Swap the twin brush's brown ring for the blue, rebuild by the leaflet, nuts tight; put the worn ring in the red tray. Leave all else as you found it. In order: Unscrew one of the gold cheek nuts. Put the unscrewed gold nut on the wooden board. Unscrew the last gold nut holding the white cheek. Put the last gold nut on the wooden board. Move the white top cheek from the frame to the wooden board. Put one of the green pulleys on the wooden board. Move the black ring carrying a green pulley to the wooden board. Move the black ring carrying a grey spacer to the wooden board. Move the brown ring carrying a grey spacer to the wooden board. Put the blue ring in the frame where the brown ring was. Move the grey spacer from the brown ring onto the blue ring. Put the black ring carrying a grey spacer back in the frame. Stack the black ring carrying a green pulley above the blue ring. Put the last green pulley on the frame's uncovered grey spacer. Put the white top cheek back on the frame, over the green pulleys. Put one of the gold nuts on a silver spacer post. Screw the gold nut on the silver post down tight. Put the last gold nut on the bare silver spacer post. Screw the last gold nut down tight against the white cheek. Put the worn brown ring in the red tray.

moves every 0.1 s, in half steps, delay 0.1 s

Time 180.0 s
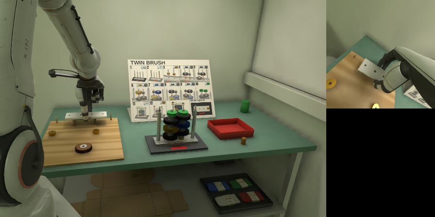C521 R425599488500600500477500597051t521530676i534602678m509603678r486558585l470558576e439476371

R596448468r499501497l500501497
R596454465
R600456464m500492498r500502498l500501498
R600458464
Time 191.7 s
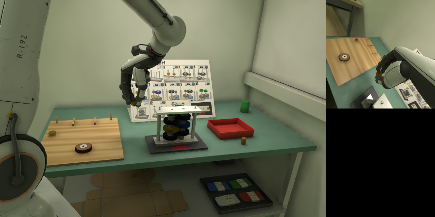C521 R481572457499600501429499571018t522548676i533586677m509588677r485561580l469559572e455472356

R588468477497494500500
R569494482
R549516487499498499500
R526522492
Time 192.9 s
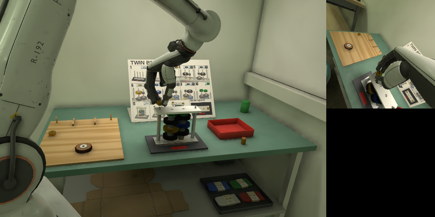C521 R503569452500600499426500567018t521547676i534586677m509588678r485561580l469559572e465476360

R499504496
R499506496
R500506497
R500506497
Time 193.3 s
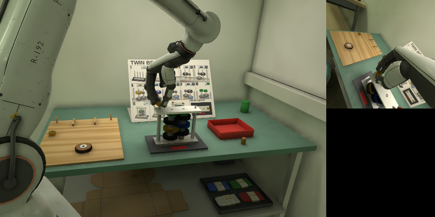C521 R503570452500600499426500567018t521547676i534586677m509588678r485561580l469559572e465476360

R500506497
R500506497
R500506497
R499506499
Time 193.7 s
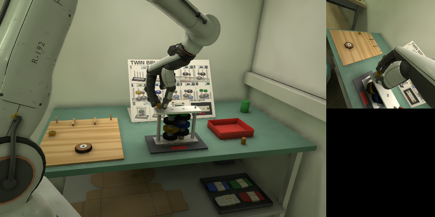C521 R503572452500600499426500567018t522547676i534586677m509588678r485561580l469559572e465476360

R500506497
hold
R500498497t500508498i499497499m500495498
hold
R499498499i499496499
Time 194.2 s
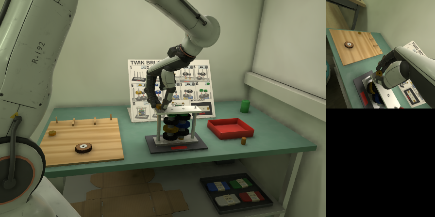C521 R503573452500600500426500567018t522547676i533586677m509587678r485561580l469559572e465476360

hold
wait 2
R500498497501528499500t500506499i500498500m500496499
R499498496501556499500
R499498496503564500500t500508498i499497499m500496498
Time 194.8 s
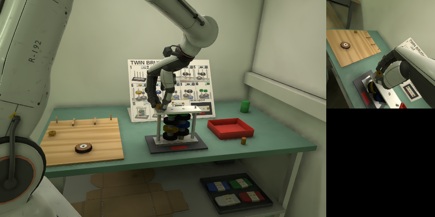C521 R503573452500600499437501577018t521547676i534586678m509588678r485561580l469559572e464475358

R499498496503564500500t500509497i499496498m500494497
R499498496501566499500t501510497i499495498
R499498499501560499500
R499496499503538497500
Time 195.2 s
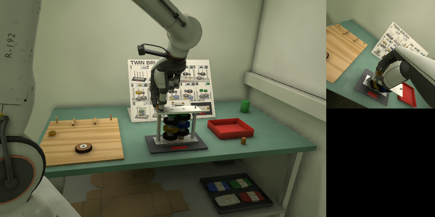C521 R502573452499600499480500598018t521548676i534586677m509588677r485561580l469559572e454470348

hold
hold
hold
R500496497t501505499i499498499m500497499
R503496500500498500500t499500500i500499500m500499500
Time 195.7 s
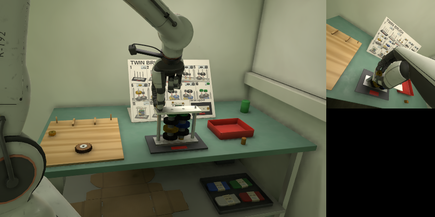C521 R502573452500600500492500600018t521548676i534586677m509588677r485561580l469559572e450469345

R521494513500484500500t500499500i500501500m500501500
R537496531500470500500t500499500i500502500m500502500
R531500548500478500500t500500499i500503500m500504500
R510502554t500499499i500503500m500504500
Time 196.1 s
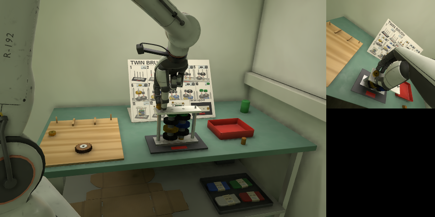C521 R506572455501600500480500598022t521544676i534587677m509588677r485561580l469559572e455471350

R484498548t500492500i500507500m500507500r500500504l500500503
R473498539i500507501r500499506l500499505
R479498522t500494501r500497510l502495506
R491500505l501497507
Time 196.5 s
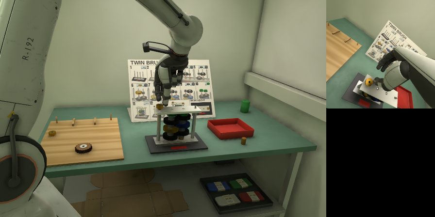C521 R505572466500600500477500597034t521539676i534594677m509596678r485560583l469559575e459473357

Ri500501500r500500504l500500504
Rt501499500r500500503l500501504
Rr500500503
R499498493l501499503
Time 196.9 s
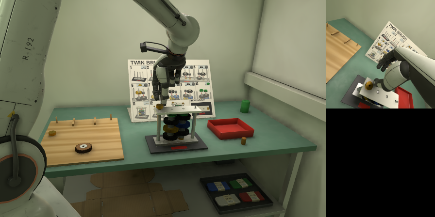C521 R504573467500600500477500597039t521536677i534597678m509597678r486559590l469557582e458473357

R498498489r500499502
R496498487
R496496487
R495498486
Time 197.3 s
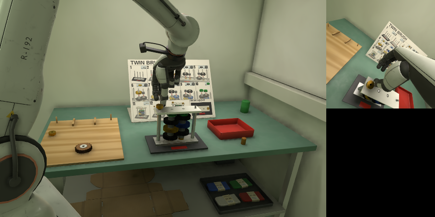C521 R504573466500600500477500597039t521536676i534597678m509597678r486557594l469556585e458473356

R496498484499500501500
R501498483t502496501
R503500483t503493502
R502500482t504490502
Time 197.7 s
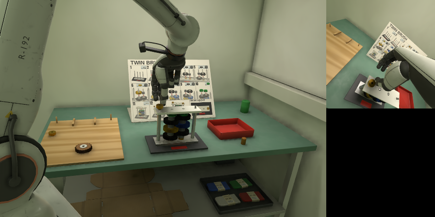C521 R503572464500600500477500597033t519543675i534597678m509597678r486557594l469556585e457472355

R502502482t505488503
R499502482t506486503
R496502481t507484503
R494502481t509485502
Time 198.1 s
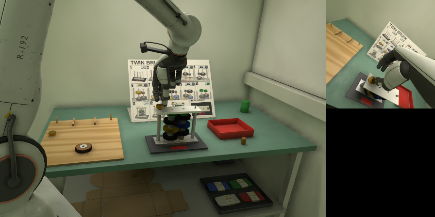C521 R504572461500600500477500597034t517542676i534597678m509597678r486557594l469556585e457472353

R492504483
R492502486t511497501
R492500488t507503500
R490498490t504506500
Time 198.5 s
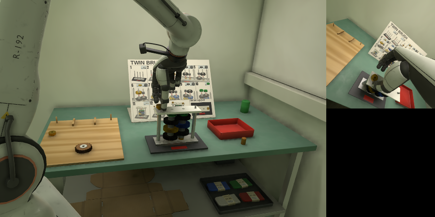C521 R504573458500600500477500597051t524524678i534597678m509597678r486557594l469556585e456471352

R490498493t500508499
R490498493t499509499
R489498494t497510498
R487498498t497510498
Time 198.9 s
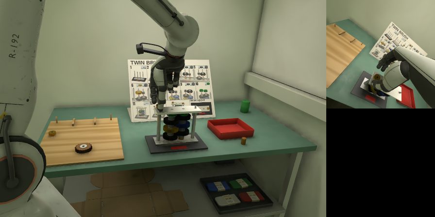C521 R502573456500600500477500597047t526528678i534597678m509597678r486557594l469556585e454471350

R486498502t497510498
R487496504t498510498
R489496505t499512498
R491498508t499513498
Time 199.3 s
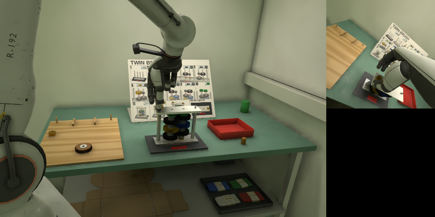C521 R499573456500600500477500597045t523530677i534597678m509597678r486557594l469556585e453470349

R491498511t498513498
R493496512t498514498
R495496513t496514498
R498498513
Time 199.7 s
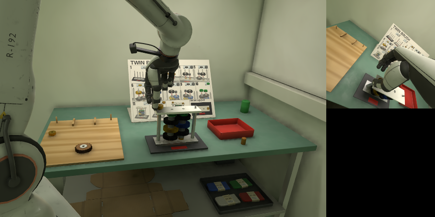C521 R497573458499600499478500597041t525535677i534597678m509597678r486557594l469556585e453470350

R502498511t494507498
R504498510t494501499
R504498510t493498500
R501498510t493496500
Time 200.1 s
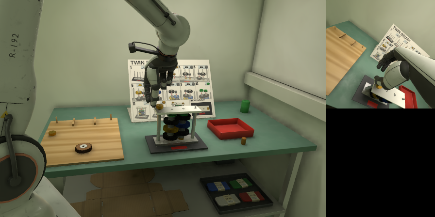C521 R496573460500600500477500597030t524545675i534597678m509597678r486557594l469556585e453471351

R503496509t493494501
R507496507t495493501
R511496506t495493501
R511498506t496492501
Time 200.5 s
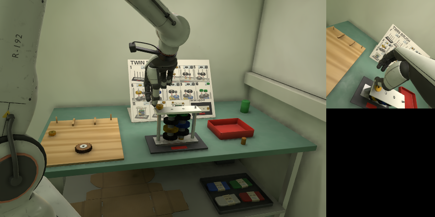C521 R496573463499600500477500597033t521542676i534597678m509597678r486557594l469556585e454471353

R511500506t497492501
R510500505t497491501
R511500503t498491501
R513500499
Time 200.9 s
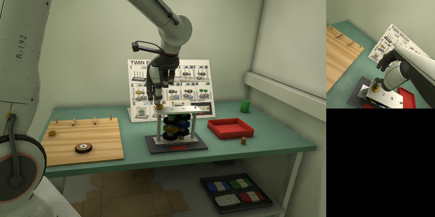C521 R498572465500600500477500597037t519539676i534597678m509597678r486557594l469556585e455472355

R513500493t499492501
R513500491t500492501
R515500489
R516500488t499490502
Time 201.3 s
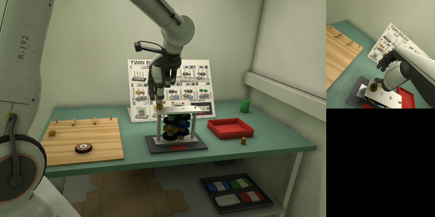C521 R500572465500600500477500597036t520539676i534597678m509597678r486557594l469556585e456472355

R516500488t498488502
R515500486t498486502
R510502485t498484502
R505502482t501484502
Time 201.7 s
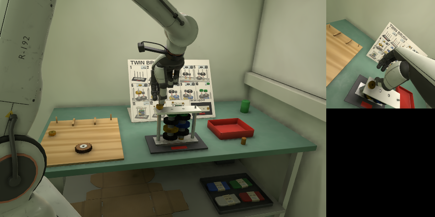C521 R503572464500600500477500597035t519541676i534597678m509597678r486557594l469556585e457472355

R502502482t503485502
R502502482t506488502
R501502483t508493501
R498500483t509499501
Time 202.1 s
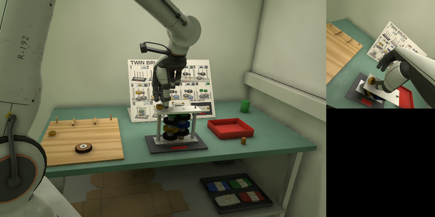C521 R504573462500600500477500597049t515527677i534597678m509597678r486557594l469556585e457472354

R495498486t507504500
R496498487t506507500
R496498487t505510499
R493498487t505511499
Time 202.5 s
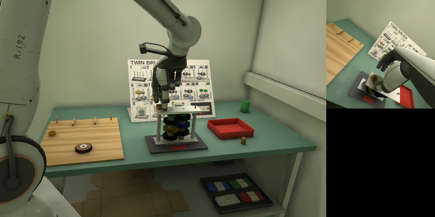C521 R504573459500600500477500597051t521524678i534597678m509597678r486557594l469556585e456471352

R490498490t504511499
R488498493t504512499
R486498494t503512498
R487498495t503513498
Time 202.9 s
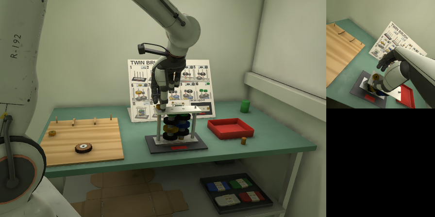C521 R503573457500600500477500597046t522529678i534597678m509597678r486557594l469556585e455471351

R486498500t503513498
R486498502t503514498
R484498504
R486498505t501515497
